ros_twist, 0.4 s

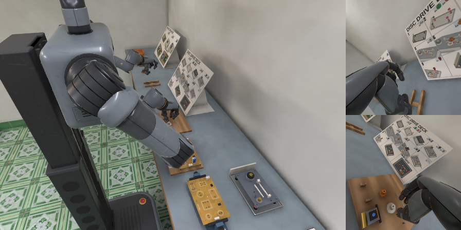R 362 177 65, 6 3 -100, 87 49 7, 19, tips 16 29 123, 25 64 125, 6 65 125, -13 41 67. L 359 620 150, 20 28 -94, -74 -59 -33, 20, tips 17 -21 108, 26 -71 109, 6 -44 74, -13 -40 66. Base. Camera 132 -642 714, 23 77 -60, 96 -29 0

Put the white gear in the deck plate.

right_twist: {linear: {x: -0.007, y: 0.013, z: -0.028}, angular: {x: 0.00, y: 0.00, z: 0.00}}
right_gripper: {position: 0.019}
right_thumb: {thumb_x: 0.000, thumb_y: 0.000, thumb_z: 0.000}
right_index: {index_x: 0.000, index_y: 0.000, index_z: 0.000}
right_middle: {middle_x: 0.000, middle_y: 0.000, middle_z: 0.000}
right_ring: {ring_x: 0.000, ring_y: 0.000, ring_z: 0.000}
left_twist: {linear: {x: 0.000, y: 0.000, z: 0.000}, angular: {x: 0.00, y: 0.00, z: 0.00}}
left_gripper: {position: 0.020}
left_thumb: {thumb_x: 0.000, thumb_y: 0.000, thumb_z: 0.000}
left_index: {index_x: 0.000, index_y: 0.000, index_z: 0.000}
left_middle: {middle_x: 0.000, middle_y: 0.000, middle_z: 0.000}
left_ring: {ring_x: 0.000, ring_y: 0.000, ring_z: 0.000}
cmd_vel: {linear: {x: 0.000, y: 0.000}, angular: {z: 0.000}}
